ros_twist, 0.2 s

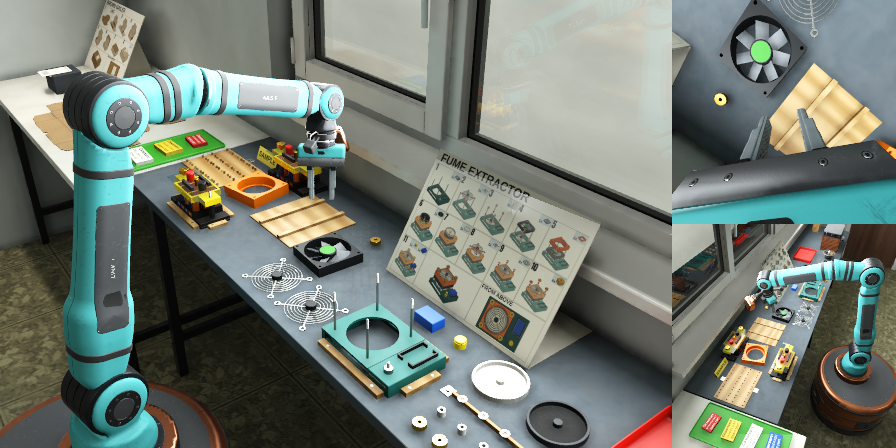R 624 258 113, -9 -19 -98, -92 39 1, 38. Base. Camera 180 -1197 894, 27 83 -49, 95 -32 -2

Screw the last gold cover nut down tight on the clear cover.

twist: {linear: {x: 0.195, y: -0.185, z: -0.111}, angular: {x: -0.08, y: 0.04, z: 1.36}}
gripper: {position: 0.038}
cmd_vel: {linear: {x: 0.000, y: 0.000}, angular: {z: 0.00}}
